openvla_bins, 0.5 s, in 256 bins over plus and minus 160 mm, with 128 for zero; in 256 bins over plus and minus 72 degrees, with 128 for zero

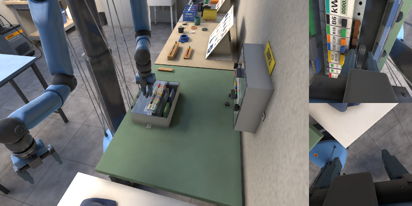R -402 244 687, 8 74 67, -73 51 -47, 94. L -38 -55 1035, 9 74 67, -95 -13 27, 26. Base. Camera 738, -8 -74 -67

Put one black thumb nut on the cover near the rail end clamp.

128 128 128 128 128 128 255 184 93 91 123 119 117 115 128 128 128
